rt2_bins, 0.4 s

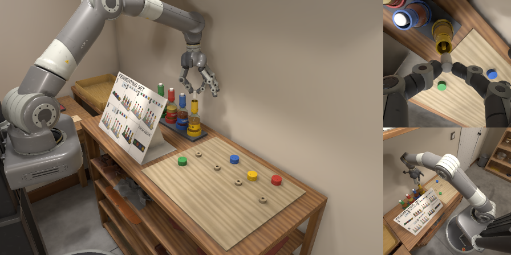R 693 241 255, 4 -3 -100, 78 -62 5, 12, tips 0 -19 174, 30 94 176, 0 16 176, -30 95 176. Base. Camera 140 -897 796, 37 78 -50, 91 -42 1

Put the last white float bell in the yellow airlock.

0 130 135 126 128 128 128 255 128 128 128 128 128 128 128 128 128 128 128 128 128 128 128
